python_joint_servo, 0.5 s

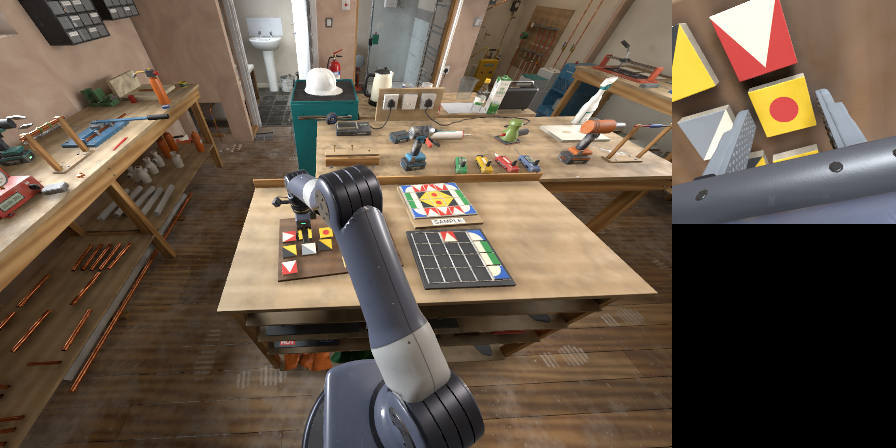R joints -26 59 55 0 66 108, 592 262 31, 1 0 -100, 99 14 1, 58. Torso joints 508. Base. Camera 22 154 674, 69 -1 -72, -1 -100 0
arm.servo_j([-0.457, 1.022, 0.967, -0.002, 1.147, 1.884])
arm.gripper.move(0.058)
torso.move(0.508)
base.move(0.000, 0.000, 0.000)

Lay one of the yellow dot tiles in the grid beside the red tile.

arm.servo_j([-0.454, 1.021, 0.969, 0.006, 1.145, 1.878])
arm.gripper.move(0.041)
